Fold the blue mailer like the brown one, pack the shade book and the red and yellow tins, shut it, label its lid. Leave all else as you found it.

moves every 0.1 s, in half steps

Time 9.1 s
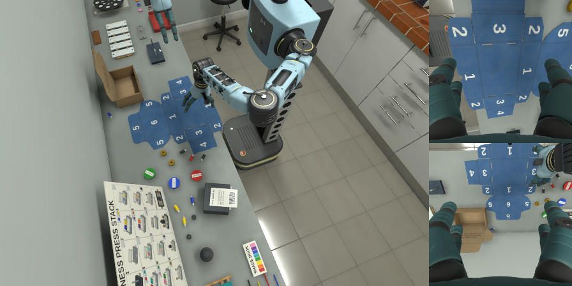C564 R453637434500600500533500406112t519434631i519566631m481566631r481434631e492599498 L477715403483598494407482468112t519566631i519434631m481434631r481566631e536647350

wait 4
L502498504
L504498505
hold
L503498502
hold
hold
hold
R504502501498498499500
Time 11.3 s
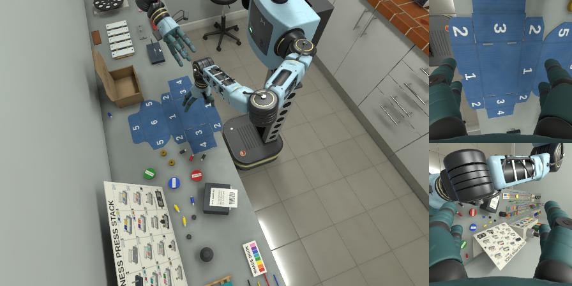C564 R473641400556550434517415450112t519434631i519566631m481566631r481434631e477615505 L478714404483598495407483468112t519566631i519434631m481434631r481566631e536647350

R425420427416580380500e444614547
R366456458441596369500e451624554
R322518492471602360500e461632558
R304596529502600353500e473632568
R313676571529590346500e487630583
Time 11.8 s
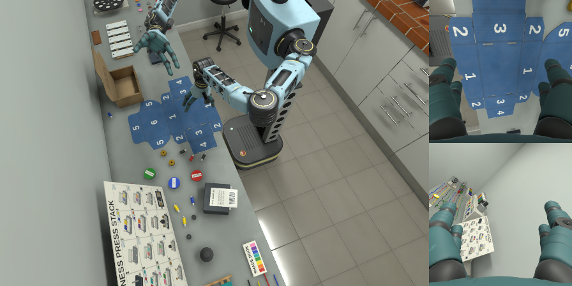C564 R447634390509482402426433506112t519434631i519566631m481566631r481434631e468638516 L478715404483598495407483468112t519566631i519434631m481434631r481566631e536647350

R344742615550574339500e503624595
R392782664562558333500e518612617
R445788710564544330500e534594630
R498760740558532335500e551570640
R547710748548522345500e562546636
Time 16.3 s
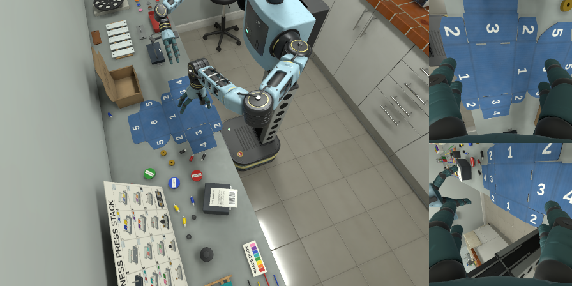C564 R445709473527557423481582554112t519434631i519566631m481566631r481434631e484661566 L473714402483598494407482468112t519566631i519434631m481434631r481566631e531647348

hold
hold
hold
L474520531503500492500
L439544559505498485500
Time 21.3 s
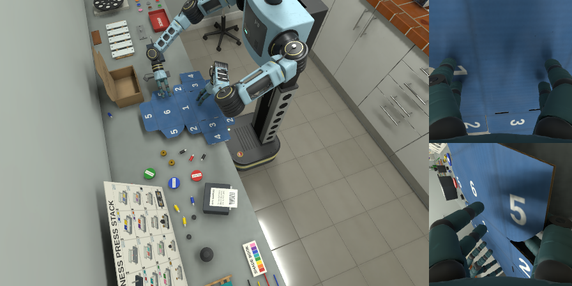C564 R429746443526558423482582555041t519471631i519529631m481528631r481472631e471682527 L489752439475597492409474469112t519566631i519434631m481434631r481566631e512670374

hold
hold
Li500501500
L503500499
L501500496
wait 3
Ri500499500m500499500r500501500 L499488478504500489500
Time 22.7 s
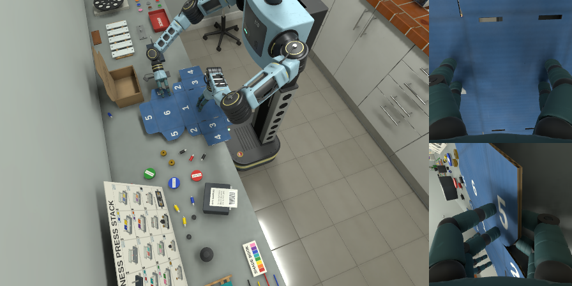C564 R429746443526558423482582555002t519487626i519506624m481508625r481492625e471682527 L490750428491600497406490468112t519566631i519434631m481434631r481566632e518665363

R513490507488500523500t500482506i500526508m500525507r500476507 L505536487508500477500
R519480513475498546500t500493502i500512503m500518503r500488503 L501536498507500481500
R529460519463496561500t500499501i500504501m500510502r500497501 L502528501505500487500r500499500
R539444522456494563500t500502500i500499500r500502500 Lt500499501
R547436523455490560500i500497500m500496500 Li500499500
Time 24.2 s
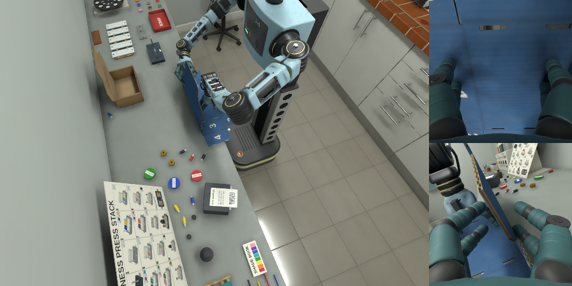C564 R458728456512507401405529491036t519473632i519525631m481525630r481474631e506697558 L491754426500600500405500468112t519567631i519433631m481433631r481568631e518666363

Lr500493502
R501500498m500495499 Li500502500m500503500r500493502
hold
R499512496507488505500t500504499i500496499m500496500r500504499 Lm500503501r500493503
R494534487515468512500t500509498i500489497m500491498r500512497
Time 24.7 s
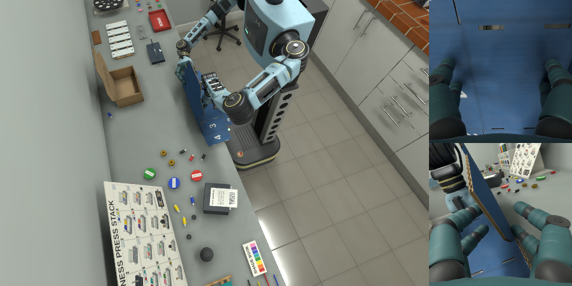C564 R459729456515507401404525487032t519475631i519524631m481522630r481475631e506698557 L490754426499600500405499468112t519567631i519433630m481434631r481567631e518666363

R489556483523456519500t500513496i500481494m500484495r500519494 Li500503501
R483572483522460527500t500499501i500502501m500503501r500498501 Lt499494503r500492503
R478574496520470528500t500494501m500507502
R472570518515482529500m500510503 Lt499493503
R468550544512490521500m500506501r500495501 Li500503502r500492503
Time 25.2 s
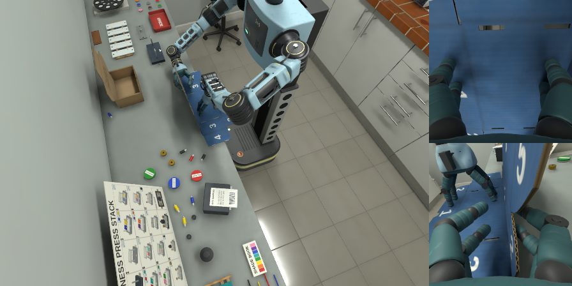C564 R455743456535524409406512467032t519476631i519525631m481525632r481477631e494699546 L490754426499600500405499468112t519567631i519433631m481434631r481567631e518666363

R463524570m500502500
R485506578504500506500m500499500
R527496567e524478559 Lr500492503
R566494536i500497499
R580490501i500496499m500498500 Li500504501m500503502
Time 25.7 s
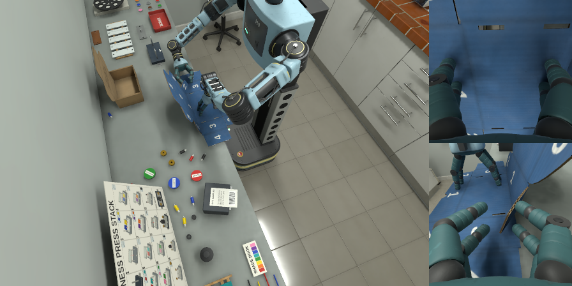C564 R458745468534528410406508467035t519476631i519527632m481525632r481476631e496696553 L490754426499600500405499468112t519566631i519433631m481434631r481567631e518666363

R577488468i500495499 Lr500491503
R566488445
R544490431i500496499
R513496422 Lt499493502m500503501
R485502423i500498500
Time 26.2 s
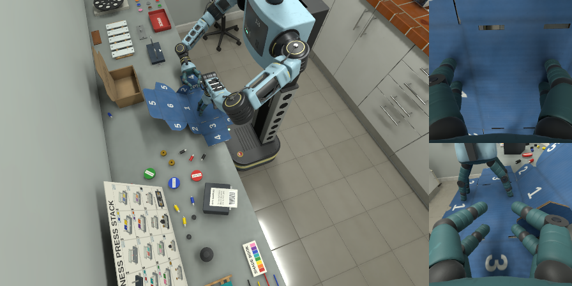C564 R467743457534528410406509467030t519476631i519522630m481524631r481476631e500697555 L490754426500600500405500468112t518566631i519434631m481434632r481566631e518666363

R463508430i500500501
R457512442m500501500
R456512457i500502500m500503500 Lm500503500
R464510470i500502500m500506500
Rm500509501
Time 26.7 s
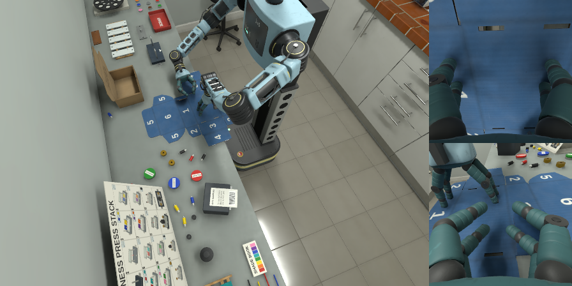C564 R460745447535527410406509467031t519476631i519523631m481515628r481476631e495701543 L490754426500600500405500467112t518567631i519434631m481435631r481567631e518666363

Rm500512502 Lr500490503
Rm500516504 Lt500492503m500501501
Rm500518504
Rm500521505 Lr500489504
R497498501501500504500m500522504 Li500502501
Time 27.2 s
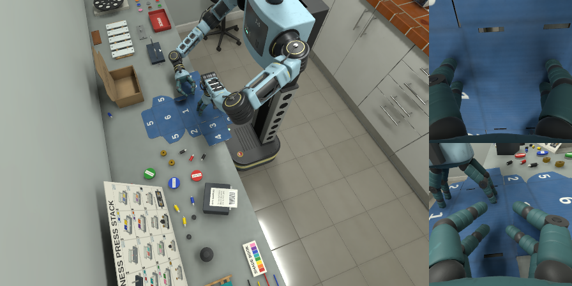C564 R460745446534528410406509467032t519476631i519524631m481515628r481476631e494702542 L490754426500600500406500467112t519567631i519435631m481435631r481567630e518666363

R514492520502496511500m500523504
R533484537507490522500m500524503e509472558 Lt499491503m500501500r500488504
R562482528528490529500m500523503 Lm500500501
R586482503549490530500m500517501 Lm500499500r500487504
R589484466566494530500m500508500 Li500502501
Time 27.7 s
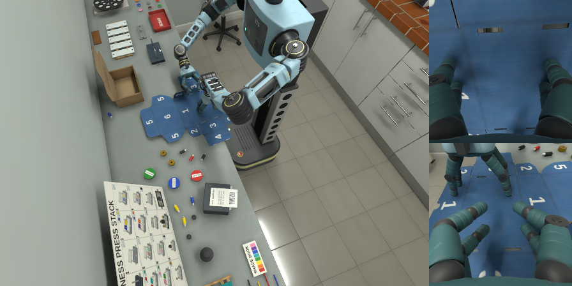C564 R469744450534548419407501462032t519476631i519524631m481540633r481476631e495695552 L490754426500600500406500467112t519566631i519434631m481434632r481567631e518666363

R570492440570498531500m500491499 Li500502501
R538516441562500528500m500485499 Lm500501500
R514540456547502523500m500485499 Lr500488505
R500550477529502514500 Lr500487505
R498544493 Lt500491504
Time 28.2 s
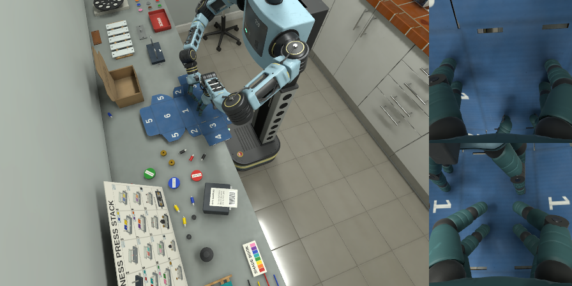C564 R475750441523578442407500462032t519476631i519524631m481526632r481476631e486693545 L490754426499600500405500467112t518566631i519434631m481434631r481567631e518666363

R500528500506500502500 Lr500487504
R501518503
Rm500499500 Lm500500499
Lr500487504
Rm500498500 Lt499491503
Li500501500
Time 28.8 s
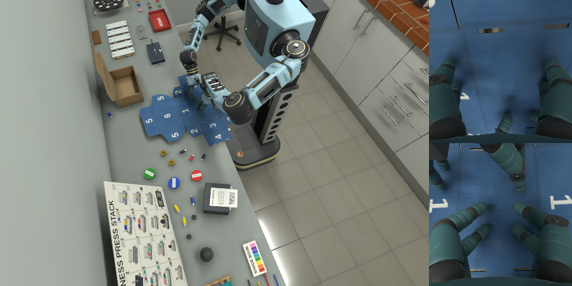C564 R475750441523579443407500462032t519476631i519524631m481525631r481476630e486693544 L490754426499600500405499468112t518566631i519434631m481434630r481566631e518666363

L511494500499500496500t499490503
L516452502496498505500m500500501
Rr500501501 L537426509490496522500t500491502
Rm500498501 L564424518482492545500t501501500r500499500
L588456527476492562500t501507497i500499499r500508497
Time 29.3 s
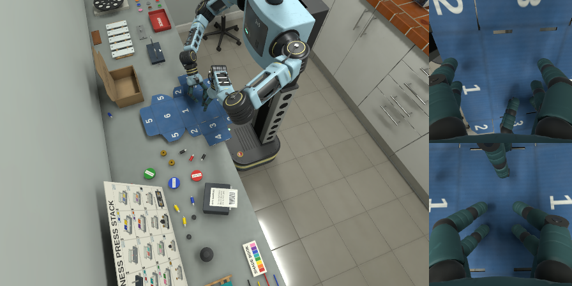C564 R475750441523579443407500462032t519476631i519524631m481524631r481475630e485693544 L495745427489599495407488466106t518558634i519435631m481434631r481555635e518662361

L596498534473494571500t501508498i500499500r500510497
Rr500502502 L585522536474496574500t500506498r500508497
L563532531475498576500i500499500
L537526522477500570500
Rm500497500 L511518510480502561500
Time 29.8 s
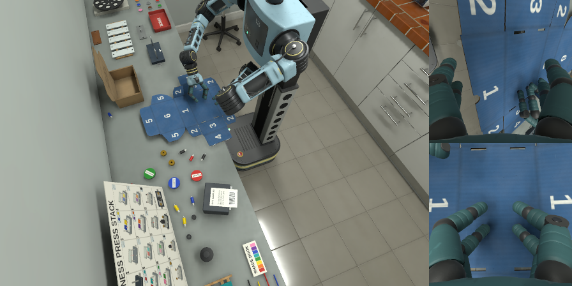C564 R475750441523579443407500462032t519476631i519524631m481525631r481476631e485693544 L509748432443579476427438471112t519566631i519434631m481434631r481565631e512677380

Rr500501501 L487508500485502543500r500501500
R501518503 L468502489491500526500
Rm500496500 L459488483501500498500
L458466481511500468500
L458448481521500448500
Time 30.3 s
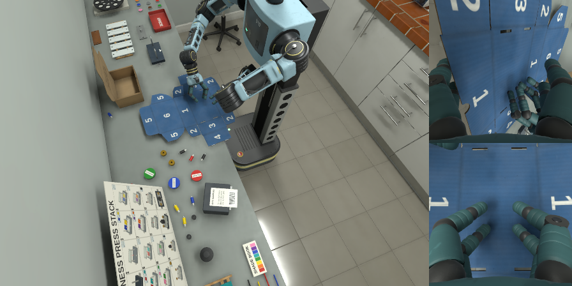C564 R475750441523579443407500462032t519476631i519524631m481525632r481477631e485693544 L504746430436572474433431473112t519566631i519430629m481430630r481566631e511677383

L450444480524500438500i500504502
Rm500495499r500499500 L440448479524500445500i500506502m500505502
L430454475520500454500i500507503m500507503
L430476475520500461500i500507503
L440516479520500461500i500507503m500508503
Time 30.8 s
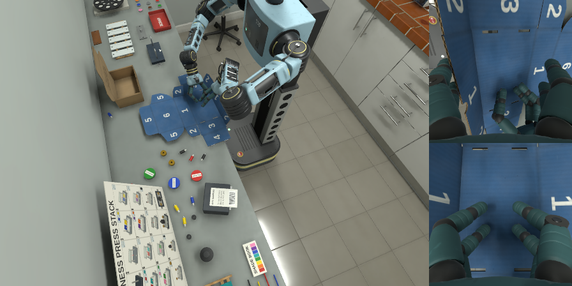C564 R475750441523579443407500463032t519476631i519524631m481525631r481477631e485693544 L493738425467593486413464466112t519566631i519431630m481431630r481566631e515659364

Rm500495500r500499501 L462548489522500455500i500507503m500508503
L490566499522500450500i500508503m500508503
L508566507520500454500m500507502
Rr500498501 L514560507518500462500
Rm500495499 L509552505514500473500m500503501
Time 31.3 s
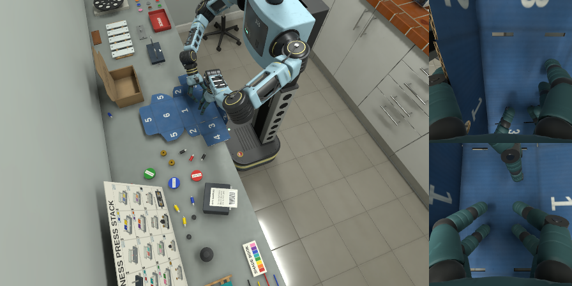C564 R475750441523579443407500463032t519476631i519524631m481524631r481476631e485693544 L492749425495600497407495463112t519566631i519437632m481438632r481566631e518663361

L499546502510500484500m500501501
L494538498505500491500i500502501m500500501
L492526497
Li500501500m500500501
Rr500496502 Lt500499500i500500499m500500499
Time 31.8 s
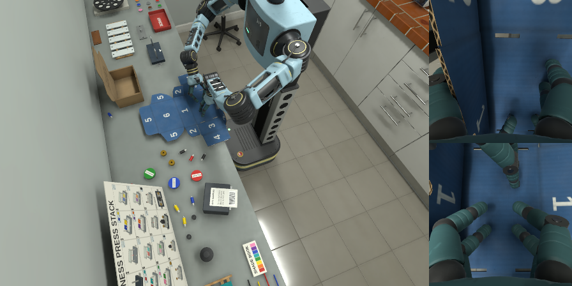C564 R476750441522579443407499463032t519476631i519524631m481524631r481478630e486693544 L493754426501600500407501463112t519567631i519437632m481435632r481567631e518665362

Rm500494500
Rr500495502 Li500498499r500499500
Rr500494502 Li500498500m500499500
R499514502
R499492504r500494502 Li500499501
R497462508499500497500
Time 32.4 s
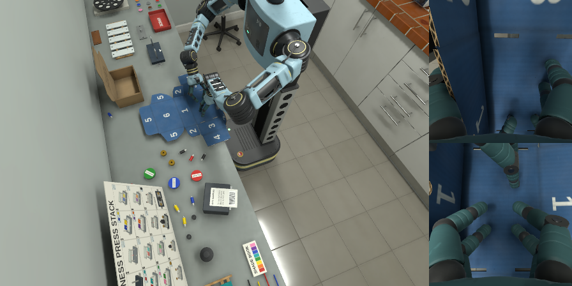C564 R476750441522579443407499462032t519476631i519524631m481523631r481478631e486693544 L493754426500600500407500463112t519566631i519433631m481433631r481566631e518665362

R484454545482500490500m500496499r500493502
R464462595464500483500m500502500r500500499 Lt500499501r500499501
R449484637447500477500m500504500r500503499 Lt500498501
R437492654437502475500m500505500 Li500502500
R432510661435504475500 Lt500498501
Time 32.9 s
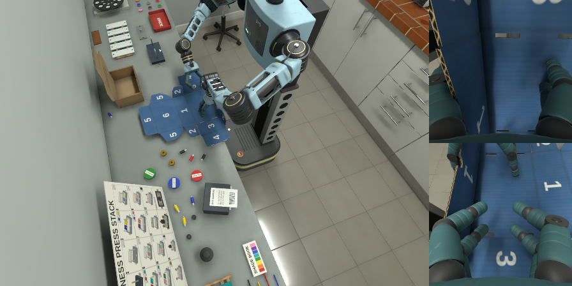C564 R471744456530565430408501462032t519476631i519524631m481522631r481474632e493687560 L493754426500600500407500463112t519567631i519433631m481434631r481567631e518665362

R436528664436504477500 Li500502500m500501500r500498501
R497530645450504484500 Lm500501501
R576518614467502491500 Lt500497502r500497502
R605506544
R586500473 Lm500502501
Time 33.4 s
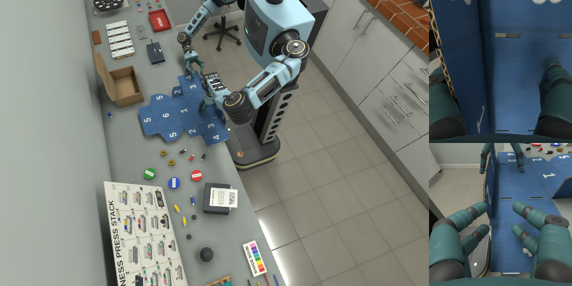C564 R470747485535533412407500463032t519476631i519524631m481524631r481475632e505685569 L492754426499600500407499463112t519567631i519435631m481433631r481567631e518665362

R530498432498498499500 Lt499496501
R484500426498496499500 Lm500502500
R450500438500490500500 Lr500495501
R435502445500484500500 Lt500495502r500495502
R440500441500480500500
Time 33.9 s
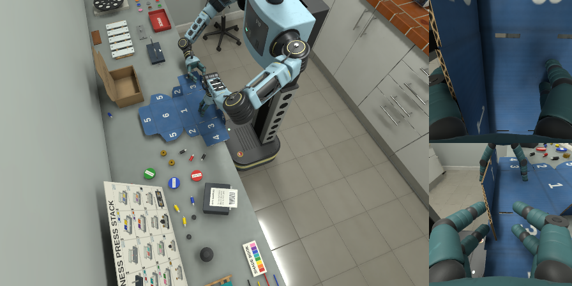C564 R474747474538531413408500460033t519475631i519524631m481524631r481475632e502691562 L492754426499600500407499463112t518567631i519435631m481435631r481567631e518665362

R458500428502476501500t500502500e438532417
R483500417502472501500e443526416 Lr500495502
R502500411502470501500t500503500e447520415 Lt499495502i500500501
R522500421502468501500 Lm500499500
R537500432502470501500t500502500
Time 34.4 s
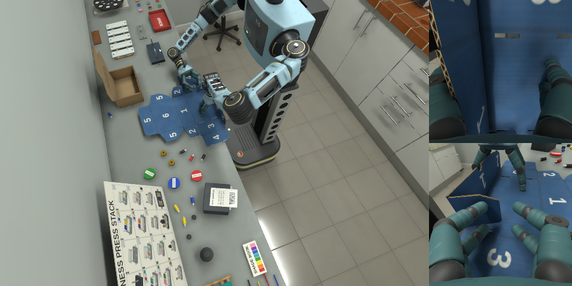C564 R469747458556530423419500441031t519476631i519524631m481524631r481475632e491697545 L492754426499600500407499463112t518566631i519434631m481435631r481567631e518665362

R546500453502474501500 Lr500495501
R550502473500480500500 Li500501500
R538502490
R522502497
Lr500495502
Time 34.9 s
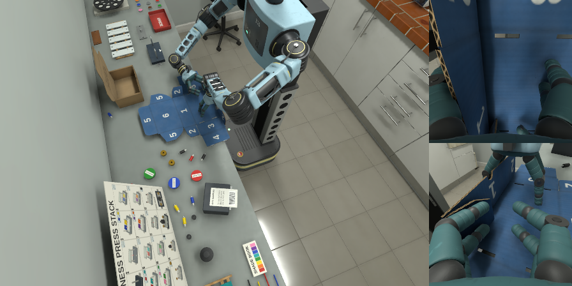C564 R477747452565531431427500431030t519478631i519524631m481524631r481475632e489699540 L492754426499600499407499463112t518566631i519434631m481434631r481566630e518665362

Rt500499501
Rt500498501
Lt500495501
hold
Rt500498500 Lr500495503
R499502497 Lt500495502i500501500
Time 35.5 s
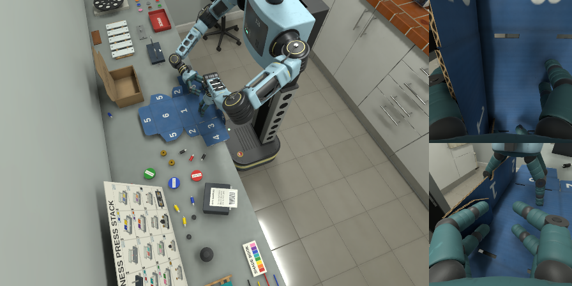C564 R477747452565531431427500431030t519477631i519524631m481524631r481475632e490699540 L492754426499600500407499463112t518566630i519434631m481434631r481566631e518665362

R497502497t500498500
Rt500498500
Lr500494502
hold
Lm500501500
hold
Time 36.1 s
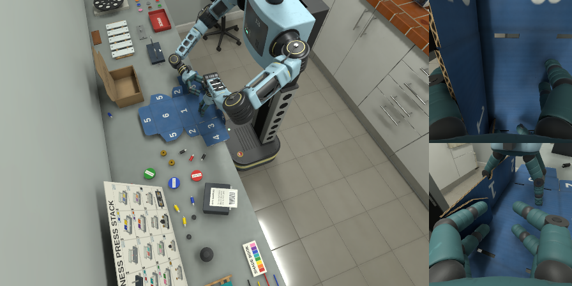C564 R477747452565531431427500431032t519475631i519524631m481524631r481475632e489699540 L492754426499600500407499463112t519566631i519434631m481434631r481566631e518665362

R493502508501502498500t500497500i500502500m500502500r500498499
R475504527501506496500
R460494547502512501500t500497500i500502500 Lt500495502
R452466557498516516500 Lr500494502
R457434555497514537500 Lt500495502
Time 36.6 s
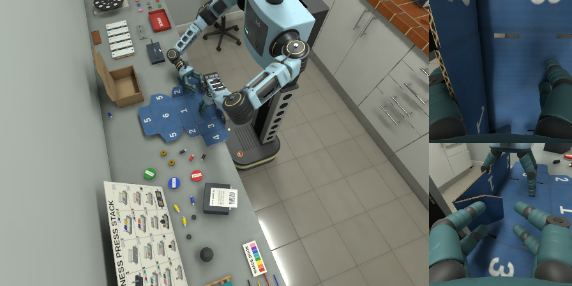C564 R471745459560533427423497436037t519472631i519526631m481526631r481474631e490697544 L492754426499600500407499463112t519566631i519434631m481434631r481566631e518665362

R474410537498506559500t500501500 Lt500495502
R485410518504494573500 Lt500496503i500500501
R484440498510482580500
R475470487514474579500 Lm500500501
R465492479519466577500 Li500501500
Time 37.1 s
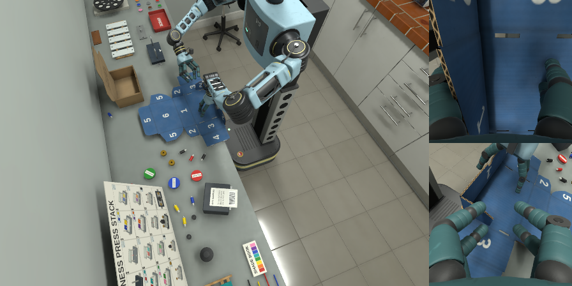C564 R466733462540563433439464429036t519474631i519526631m481526631r481474631e490685558 L492754426499600499407499463112t519567632i519433631m481434631r481566631e518665362

R461498478523462574500e459482473 Li500501500
R458498475528456569500e451484459 Lr500494503
R456498474532452566500 Lt499494501
R455500471537448562500
R453502471541444557500
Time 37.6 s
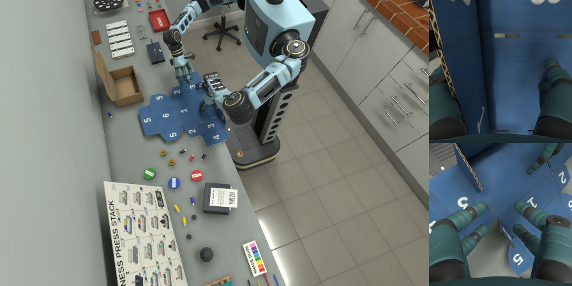C564 R457733458521589460486462409036t519474631i519526631m481526631r481474631e481683550 L492754426499600499407499463112t518566631i519434631m481433631r481566631e518665362

R453502471543442551500 Lm500502500
R453504471548440545500
R454506469550438539500
R459506471546444531500 Lr500494502
R473504480533462520500
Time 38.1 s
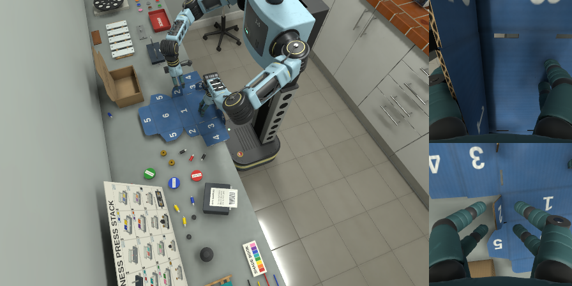C564 R448734453504600493530492405036t519474631i519526631m481526631r481474631e470680529 L492754426499600500407499463112t518566631i519434631m481435631r481566631e518665362

hold
R497500497 Li500501500
Lt500496502
Lm500499500
R500502500 Lr500494502
R499516502
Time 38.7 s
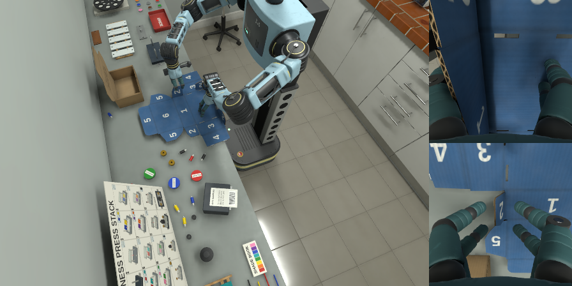C564 R446734452500600500538500407036t519474631i519526631m481526631r481474631e469679525 L492754426499600500407499463112t518566631i519434631m481434631r481566631e518665362

R499532504 Lt500496501
R499548504 Lm500501500
R501552504 Lr500494502
R499540504
R499524504
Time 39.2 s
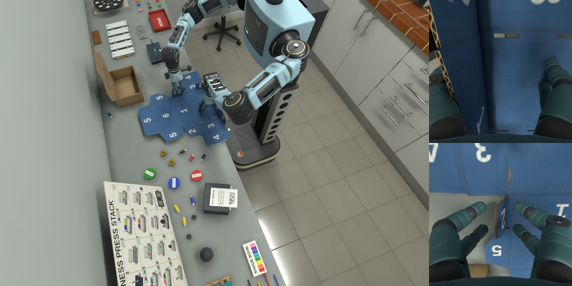C564 R446742453500600501538500407036t519474631i519526631m481526631r481474631e470681525 L492754426499600500407499463112t519566631i519434631m481434631r481566631e518665362

hold
R500504500500502500500 Li500499500
hold
Lt500496502
Lm500501501
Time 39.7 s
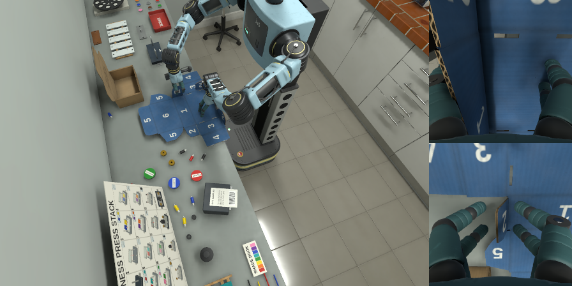C564 R446744454500600500537500407036t519474631i519526631m481526631r481474631e470682525 L492754426499600500407499463112t519566631i519433631m481434631r481566631e518665362

Rm500490501r500510501 Li500501501
Rm500482495r500517495 Li500502501
Rm500482495r500517495
Rm500483494r500517494
Rm500484492r500516492 Li500502500
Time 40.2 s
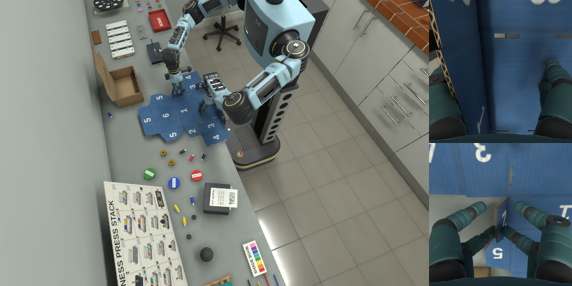C564 R446744454500600500537500407036t519474631i519526631m481508627r481491627e470682525 L492754426499600500407499463112t519566631i519434631m481434631r481566631e518665362

Rm500484491r500516491
Rr500515491
Rr500515491
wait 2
R513490500 L499516497t500497501i500502501m500502500r500495502
R525482500 L497516497t500493502i500510503m500510503r500489503
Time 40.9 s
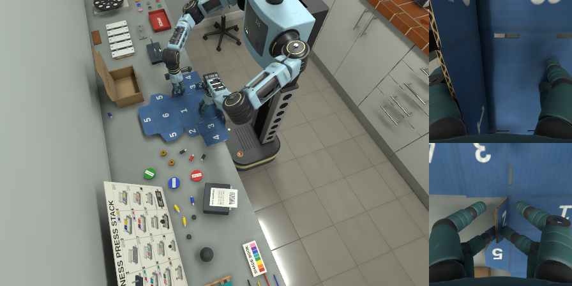C564 R446744453500600500537500407036t519474631i519526631m481507626r481492626e470682525 L492754426499600500407499463112t519566631i519435631m481434631r481566631e518665362

R537480503
R542484502 L499516497r500490503
R544488503 L501516498
R547492504
R546500508
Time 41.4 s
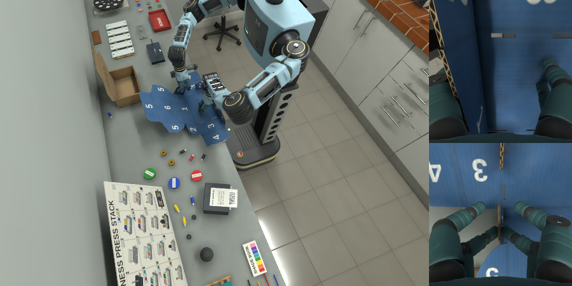C564 R454740454500600500537500407036t519474631i519526631m481507626r481493626e471682528 L491754425498600499407498463102t519563632i519444634m481443634r481563632e518665362

R547504512
R544512513
R543518515
R540524514 Lt500495501i500503500m500503500r500491502
R533528514
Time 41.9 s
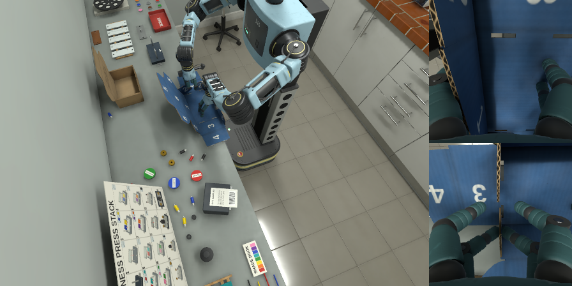C564 R462742457500600500537500407036t519474631i519526631m481507626r481493625e473684532 L491754425498600500407498463102t519563632i519444634m481443634r481563632e518665362

R523522508
R513514505
hold
hold
hold
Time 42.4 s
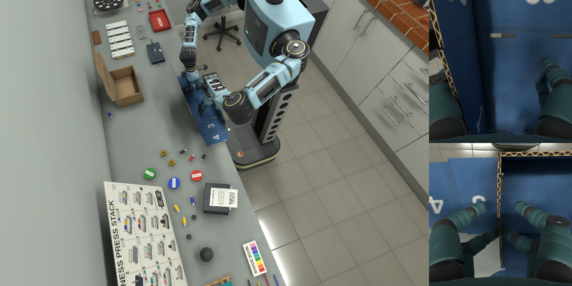C564 R466745458500600500537500407036t519474631i519526631m481507626r481493625e474685533 L491754425498600500407498463099t519562631i519447634m481445634r481562631e518665362

Rt500509500i500492500
Rt500520498i500486498
Rt500523495i500482495 Lt500496502i500499500m500499500r500493503
Rt500523493i500483494 Lt500497501i500498499m500498499r500494502
Rt500516494i500483493 Lt500498501i500497499m500497499r500495502
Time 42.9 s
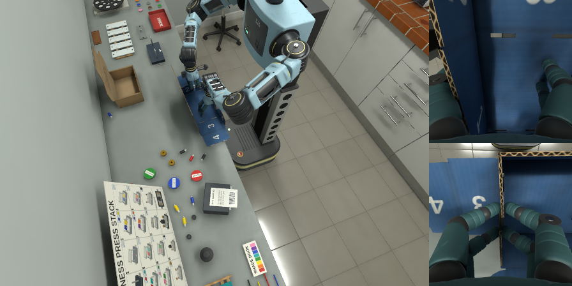C564 R466745458500600500537500407002t519494628i519512629m481507626r481493625e475685533 L491754425498600500407498463099t519562631i519447634m481445634r481562631e518665362

Rt500516492i500484492 Lt500495501i500501500m500501500r500492502
Rt500522487 Lt500495502m500502501
Rt500523485 Lt500494502i500504501m500504501r500490503
Lr500490502
Lt500495501i500501500m500501500r500491502
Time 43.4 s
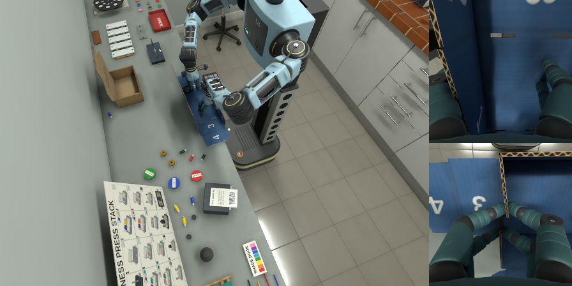C564 R466745458500600500537500407000t518502627i519515629m481507626r481493625e475685534 L491754425498600499407498463099t519562631i519447634m481445634r481562631e518665362

Lr500492502
Lt500496501i500498499m500499499r500493502
Lt500497501i500497499m500497499r500495502
Lt500498501i500496499m500497499r500496501
R501504498 L506498500i500496499m500496499r500497501
R501508496 L509466503t500498501r500497501e498476493
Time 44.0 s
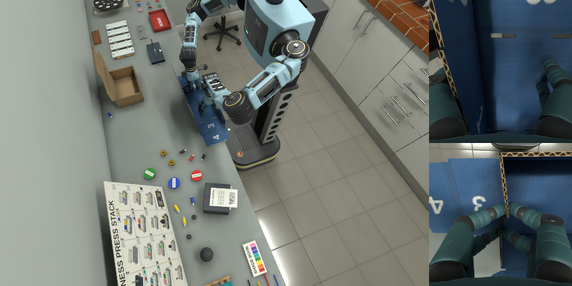C564 R466745458500600500537500407000t518502627i519515629m481507626r481493625e475685534 L491754425499600500407499463103t519563631i519443632m481442632r481562631e518665362

L509422503503500492500i500496499r500498501
R501508496500500500500 L507374505501500498500t500499500m500498499
L508360488503492503500t500501499i500496499m500497499r500502499
L511376464509476505500m500497499
L510422459511476504500
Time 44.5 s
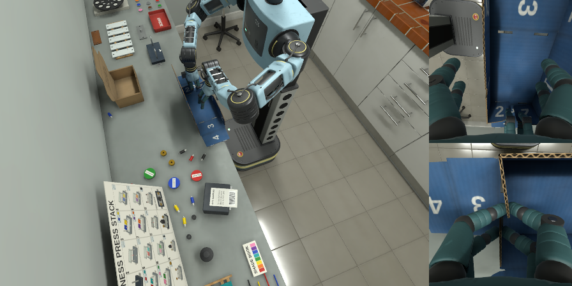C564 R466746458500600500537500407000t518503626i519515629m481506626r481493625e475686533 L493731423499600503410500457107t519562631i519439631m481439631r481562631e521654356

L508462471508482501500r500501500
hold
hold
hold
R500498500500500500500
